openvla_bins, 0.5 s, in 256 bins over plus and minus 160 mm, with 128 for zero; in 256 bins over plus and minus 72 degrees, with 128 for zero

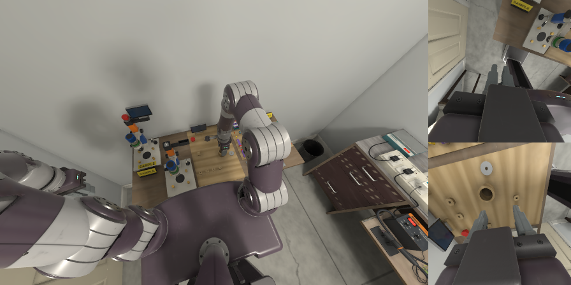R 49 43 882, -1 53 85, 27 82 -51, 58. L -436 170 492, 0 51 86, 91 -35 21, 13. Base. Camera 926, 0 -52 -86

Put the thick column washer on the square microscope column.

181 136 197 128 128 127 156 128 128 128 128 128 128 35 128 128 128
